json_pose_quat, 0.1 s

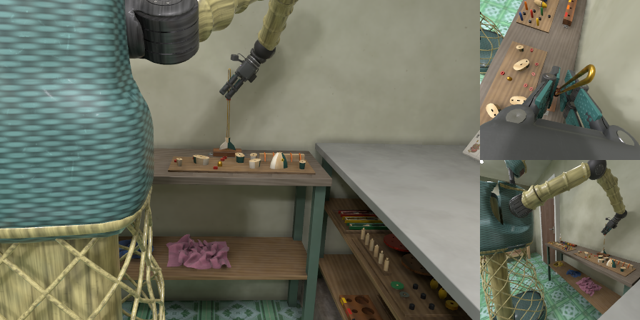R 855 -377 262, 0 63 -77, 100 -1 -1, 12. Base. Camera -826 -316 463, 96 -7 -28, -6 -100 3
{"arm": {"position": [0.855, -0.377, 0.262], "rotation": [0.240, -0.671, -0.661, -0.237], "gripper": 0.012}, "base": [0.000, 0.000, 0.000]}

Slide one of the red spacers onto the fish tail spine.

{"arm": {"position": [0.855, -0.378, 0.214], "rotation": [0.239, -0.671, -0.660, -0.237], "gripper": 0.000}}
